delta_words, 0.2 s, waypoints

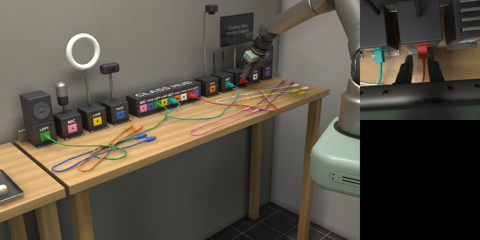R 274 436 1692, -30 88 36, 77 0 63, 25. Camera 497, -1 35 94, 100 3 0

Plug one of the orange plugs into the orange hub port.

R left 31 up 15 near 32 cw 6
